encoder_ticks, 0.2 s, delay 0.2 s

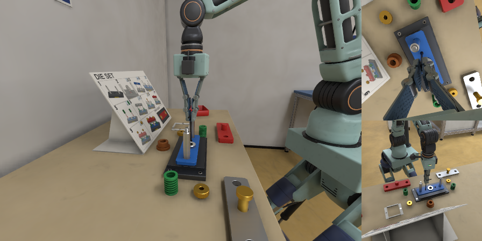R joints 0 16 -5 98 2 65 106, 497 -36 129, 1 0 -100, -93 37 0, 4. Torso joints 253. Base. Camera 565 467 272, -7 -95 -30, -100 7 -1
2052,2234,1992,3166,2067,2789,3253,4,253,0,0,2048

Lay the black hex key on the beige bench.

2082,2217,2012,3143,2058,2806,3059,0,253,0,0,2048
